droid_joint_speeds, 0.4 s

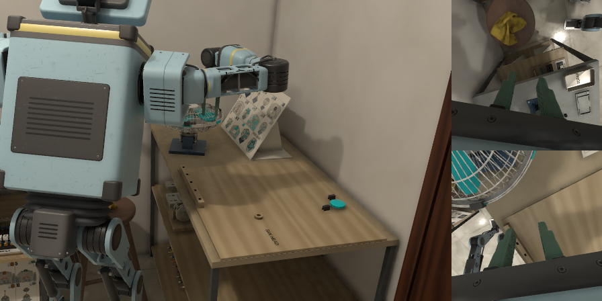R joints 123 66 -98 116 94 -89 42, 437 -328 225, 0 1 -100, 13 -99 -1, 36. L joints 116 48 -87 111 93 -94 -37, 464 220 239, 0 0 -100, -98 17 0, 32. Torso joints 437. Base. Camera -1245 -502 754, 93 6 -37, 9 -99 7

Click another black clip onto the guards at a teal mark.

[-0.15, 0.67, 0.03, 0.02, -0.16, 0.02, -0.79, 0.67, 0.00, 0.00, 0.00, 0.00, 0.00, 0.00, 0.00, 0.71, -0.001, 0.000, 0.000, 0.000]
